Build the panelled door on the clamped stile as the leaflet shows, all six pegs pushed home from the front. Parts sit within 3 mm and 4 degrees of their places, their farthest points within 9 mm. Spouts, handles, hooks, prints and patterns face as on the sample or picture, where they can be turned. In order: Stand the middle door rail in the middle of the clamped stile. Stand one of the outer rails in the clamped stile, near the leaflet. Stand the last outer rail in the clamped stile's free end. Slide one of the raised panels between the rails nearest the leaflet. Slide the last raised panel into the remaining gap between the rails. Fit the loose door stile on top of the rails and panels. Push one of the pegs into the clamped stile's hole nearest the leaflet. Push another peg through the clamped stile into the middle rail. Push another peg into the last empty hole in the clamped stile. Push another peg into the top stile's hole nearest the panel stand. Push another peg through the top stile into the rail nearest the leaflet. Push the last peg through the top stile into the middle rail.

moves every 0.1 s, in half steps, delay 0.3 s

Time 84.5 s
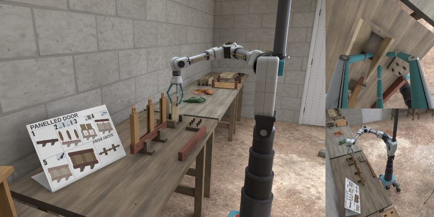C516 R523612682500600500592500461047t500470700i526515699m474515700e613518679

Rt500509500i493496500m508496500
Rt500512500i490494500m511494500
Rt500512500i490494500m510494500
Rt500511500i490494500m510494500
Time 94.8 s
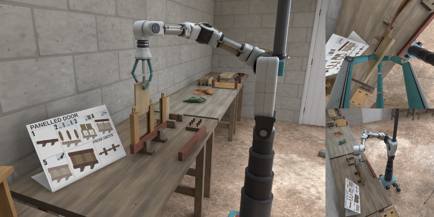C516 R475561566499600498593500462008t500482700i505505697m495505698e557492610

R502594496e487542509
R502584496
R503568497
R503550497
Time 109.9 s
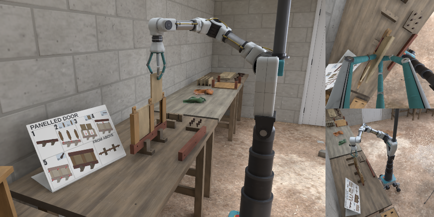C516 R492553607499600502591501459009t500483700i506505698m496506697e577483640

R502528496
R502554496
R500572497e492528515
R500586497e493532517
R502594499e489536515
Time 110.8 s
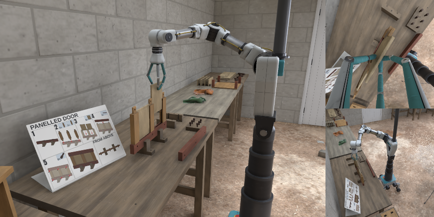C516 R492570607500600502591501459009t500483700i506505698m496506697e576488643

R502566496
R502550496
R503538497
R502530499
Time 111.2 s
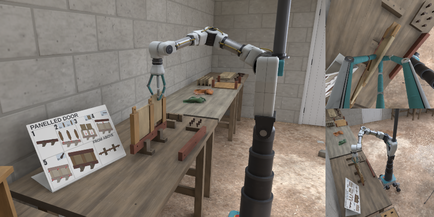C516 R492585607500600502591501459009t500483700i506505698m496506697e574495645

hold
R502508496
hold
hold
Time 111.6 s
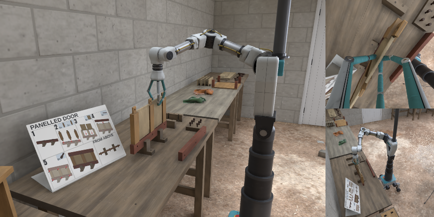C516 R492593607500600502591501459009t500483700i506505698m496506697e572498646

hold
R500498497t500524491i492490496m509489495
Rt500508498i498495499m502494499
Rt500499500i501500500m499500500
Rt500498500
Rt500498500i502500500m498500500
Rt500499500i503500500m498500500
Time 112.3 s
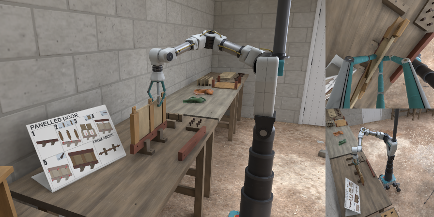C516 R492593607499600502591502459011t500482700i506507698m495507698e572499646

Rt500495499i508503500m492503500
Rt500490500i516507501m482507501
Rt500489500i516508501m482508501
Rt500495500i510505501m489505501
hold
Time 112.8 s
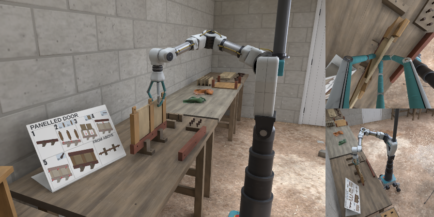C516 R492593607499600502591501459018t500478700i510508698m492508698e572499646

Rt500501500m499500501
Rt500501500i501500500
hold
hold
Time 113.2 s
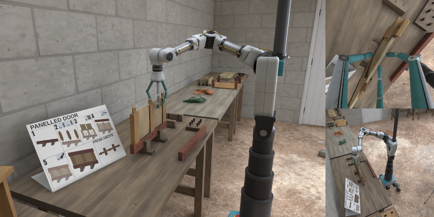C516 R492593607499600502591501459047t500469700i525515699m474515700e572499646

R503482497t500497500i503502500m497501500
R503466497
R502438496e509474495
R505420496i501500500e513464494
R524406488e526452499
R550406481500502500500e539448511
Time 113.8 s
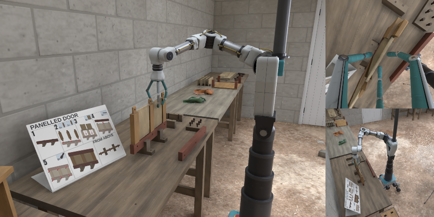C516 R492591607499600502591502460053t500467700i528517699m472516700e573497646

R586434468e552452527
R614466457499502498500e561462537
R630494452499502498500e564468540
R636504449e562474539
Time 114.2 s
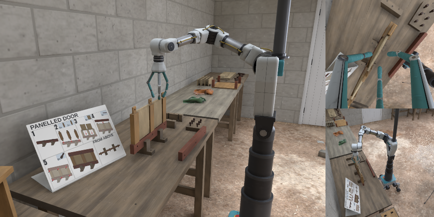C516 R494578606499600502591502459053t500467700i529517699m472516700e576491646

R638510449499502498500e560478536
R637518448497502497500e554484532
R628542453e542496530
R614566460497502497500e525510526
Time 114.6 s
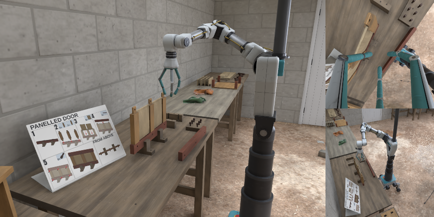C516 R513575599499600502591502458053t500467700i529517699m472516700e587485652

R587598470e501530523
R561620479e482542516
R541636486
R529640491
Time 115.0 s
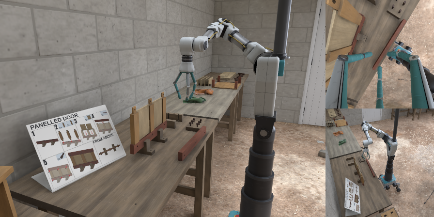C516 R534580592499600501590501457053t500467700i529517699m471516700e594483656

R526640493
R525636495e461580510
R522622495e466574506
R519604494e471564504
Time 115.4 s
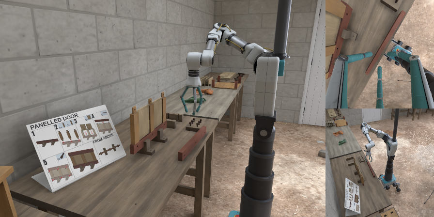C516 R543601589500600501590500457053t500467700i529517699m471516700e589491658

R515578495
R510554497
R506530498
R503514497
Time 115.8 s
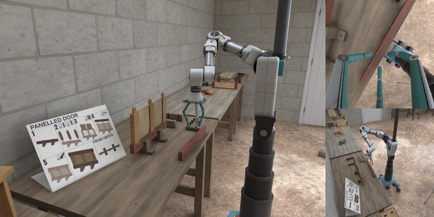C516 R546622589501600500590500457053t500467700i529517699m471516700e582503658

hold
hold
hold
hold
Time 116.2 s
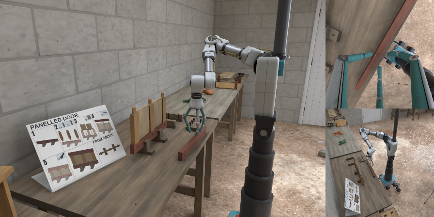C516 R547629589500600500590500457053t500467700i529517699m471516700e580508658

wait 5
R500512497
R500526497e500540513
R500544497e500566518
R500554497e497572515
R500552497
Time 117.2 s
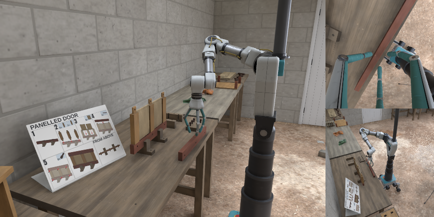C516 R547630589500600500590500457053t500467700i529517699m471516700e580508658

R500542497
R502526496
hold
hold
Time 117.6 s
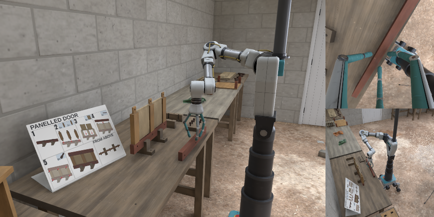C516 R547638589500600500590500457053t500467700i529517699m471516700e579518660

Rt500503500i498499500m503498500
Rt500509500i493496500m508496500
Rt500512500i490494500m511494500
Rt500512500i490494500m511494500
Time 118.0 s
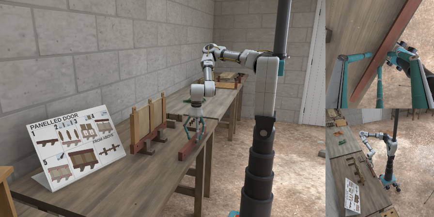C516 R547641589500600500590500457053t500467700i529517699m471516700e578521660

Ri490494500m510494500
Rt500505498i496498499m504497498
Rt500514495i488492495m513490494
Rt500523491i479485490m521484489
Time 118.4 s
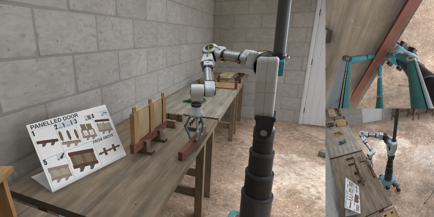C516 R547641589500600500590500457030t500477700i519511700m483511700e578521660

Rt500526491i478483489m523482489
Rt500526491i485483492m516481491
Rt500524492i492482494m510481493
Ri493481494m508480493
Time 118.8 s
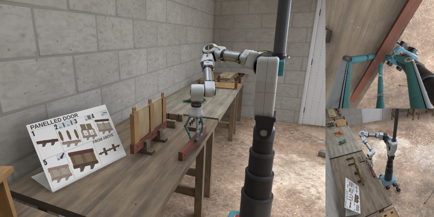C516 R547641589500600500590500457018t500479699i508510697m493510697e578521660

hold
Rt500525491i494481494m507479493
hold
R500490497t500525492i484486492m516485491
R500476497
R500456497
R499436496i487485492m516484491
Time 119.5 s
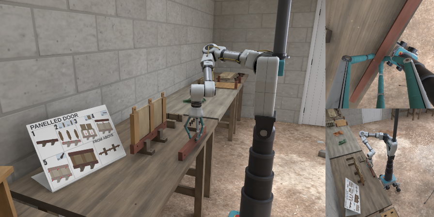C516 R547641589500600500590500457016t500477699i507508696m495508696e578521660

R495418491
R490406488
R480394480
R474384473i487484492m515483491e511422485
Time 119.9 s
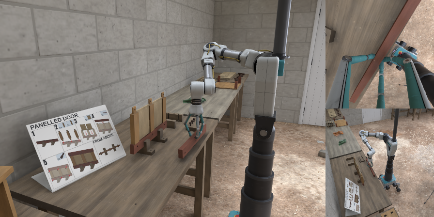C516 R547636588500600500590500457016t500478699i505509696m495509696e579517660

R467374465500498500500e508418475
R463370460e506420471
R462370459500496500500e505428469
R462370459e505434469
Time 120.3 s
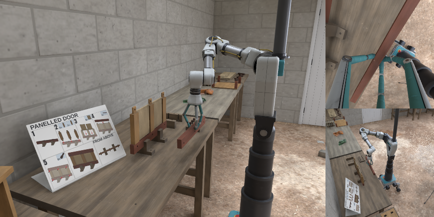C516 R544620586500600500590500457016t500478699i505509696m496509696e581507659

R460368460e505440469
R462368459500498500500m514482491e505442466
R463368460500498500500e504446465
R463370460e503448463
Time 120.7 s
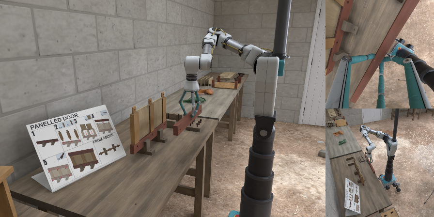C516 R538600581500600500591500458016t500478699i505509696m496509696e582494653

R456372464500496500500e499456462
R443378470e492464460
R423400487e483480462
R402432508i488483492e473500468
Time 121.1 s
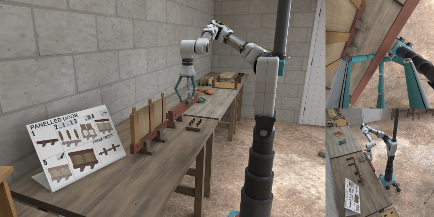C516 R531579575500600500591500459016t500478699i505509696m496509696e582485647

R386464530e464520473
R378488542e458532476
R376498549t500525491m513481491e455538473
R380502548e454538468
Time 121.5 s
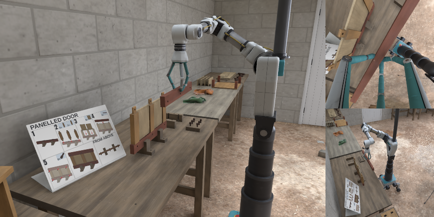C516 R520562572500600500592500460015t500478699i505509696m496509696e579480641

R389504543e454538465
R404504538e460534466
R423502530e467530471
R446500520e476520476
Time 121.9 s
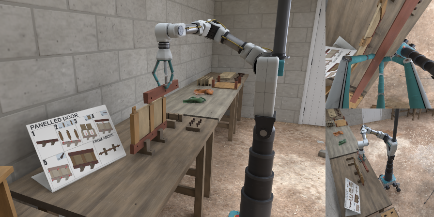C516 R497562581501600499592499460015t500478699i505509696m496509696e570487634

R468498512
R484496506
hold
hold
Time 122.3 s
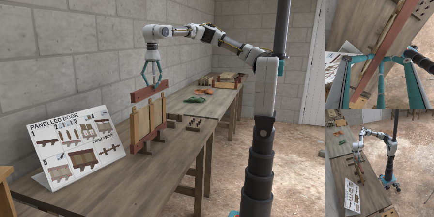C516 R485563586501600500592499461015t500478699i505509696m496509696e565491630

R502496496501500502500i489482492m512480491
hold
hold
hold
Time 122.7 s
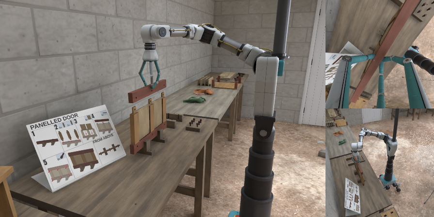C516 R483563587500600500592500461015t500478699i505509696m496509696e565491630

hold
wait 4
R503504495501500504500
R505514493502502506500
R506522492504502507500i490483493m511480492
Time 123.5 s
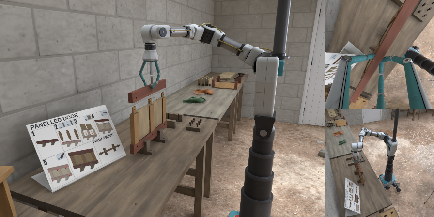C516 R483563587500600500592500461015t500477699i505508695m496508696e565491630

R506522492504502507500
R505520493
R503516495
R502514496
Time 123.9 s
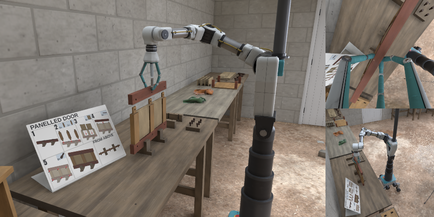C516 R483566587497600501592503460015t500477699i505508695m496508696e566491631

R502514496
R503516497
R503518497
R503522497e496510501
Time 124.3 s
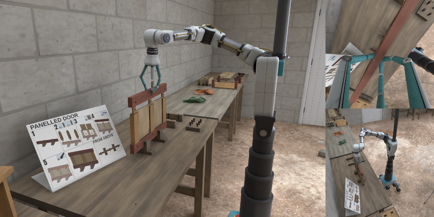C516 R483569586495600502591505460015t500477699i505508696m496508696e566492632

R502530496e494510500
R500534497
R500532497500500497500i491483494m510481493
R503528497
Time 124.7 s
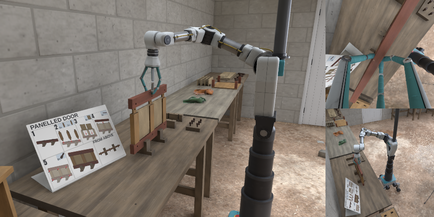C516 R484572586495600502591506460015t500477699i505508695m496508696e566493633

Ri486488493m509480493
R500520497
hold
hold
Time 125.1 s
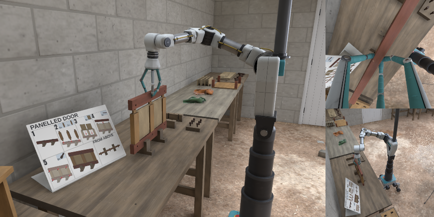C516 R484574586495600502591506460014t500476699i505507695m497507695e565494633

R502510499
R502506499500500500500
R503504500
R505506503
R505508503m508479493
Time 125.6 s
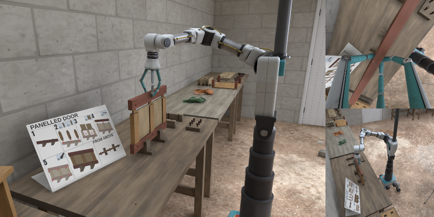C516 R484574586495600502591506460014t500477699i504508695m496508695e565494633

R505512503
hold
hold
R503508500
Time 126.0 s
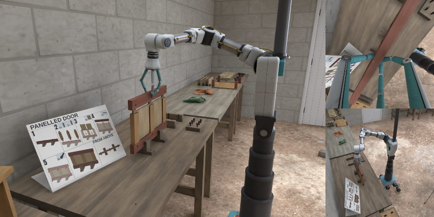C516 R484574586494600502591506460014t500477699i504508695m496508695e566494634

R502504499
R501504502502500499500
R504504505
R504508505
R504510505
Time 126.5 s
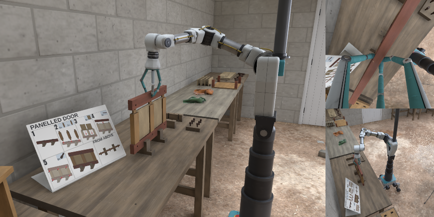C516 R484574586494600502591506460014t500477699i504508695m496508695e566494634

R504512505
hold
hold
R503508500
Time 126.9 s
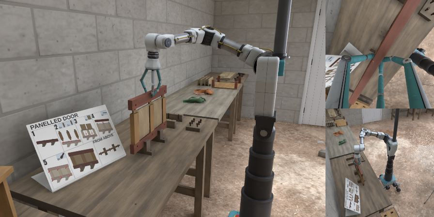C516 R484574587494600502592507461014t500477699i503508695m495508695e566494634

R502504499502500499500
R503504500
R504504505
R504508505
R504510505
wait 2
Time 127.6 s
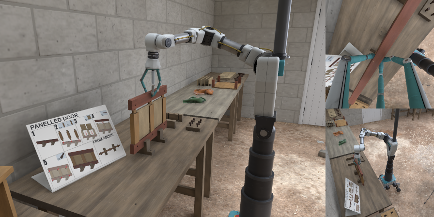C516 R484574587494600503592507461014t500477699i503508695m495508695e566494634

R504510507
R506508510
R508508512e504500505
R507510515e502502506
R506512513e501504504
R505514509e497508503
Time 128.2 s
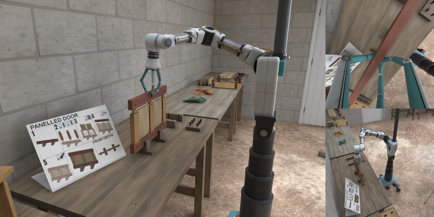C516 R484574587493600502592507462015t500477699i503508694m494508695e566495635

Re498506501
hold
hold
R503500503
